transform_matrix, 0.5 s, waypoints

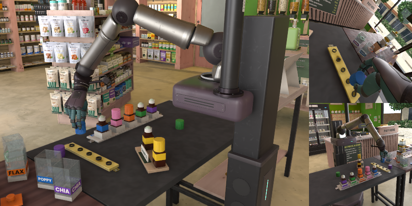R 529 270 127, 1 1 -100, -52 86 0, 36, tips 15 22 124, 23 72 125, 6 73 125, -10 41 57, -22 41 51. Base. Camera -442 946 582, 62 -73 -30, -76 -65 0
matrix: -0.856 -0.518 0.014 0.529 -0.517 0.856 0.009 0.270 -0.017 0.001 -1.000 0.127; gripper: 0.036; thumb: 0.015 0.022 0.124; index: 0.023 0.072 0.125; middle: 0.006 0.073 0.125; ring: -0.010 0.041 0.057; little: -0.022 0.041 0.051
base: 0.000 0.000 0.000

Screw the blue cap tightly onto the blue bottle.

matrix: 0.078 -0.997 0.002 0.571 -0.997 -0.078 0.005 0.138 -0.005 -0.002 -1.000 0.165; gripper: 0.021; thumb: 0.016 0.031 0.122; index: 0.023 0.067 0.124; middle: 0.006 0.068 0.124; ring: -0.010 0.043 0.056; little: -0.021 0.042 0.051
